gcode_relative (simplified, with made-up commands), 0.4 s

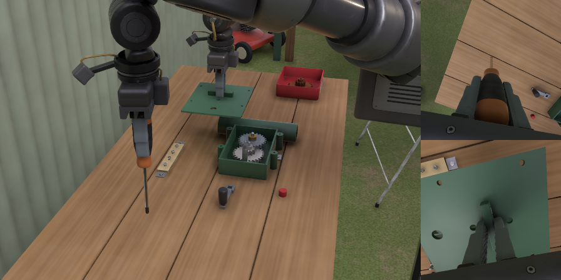R 501 -169 143, 0 0 -100, 9 -100 0, 12. L 451 390 293, 0 0 -100, 30 -95 0, 29. Base. Camera 98 1060 721, 29 -82 -49, -94 -33 -1

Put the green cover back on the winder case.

T1 G91 G1 X-78.0 Y50.9 Z-5.0 A0.0 B0.0 C0.0 S0.3
T2 G91 G1 X0.0 Y0.0 Z0.0 A0.0 B0.0 C0.0 S0.4
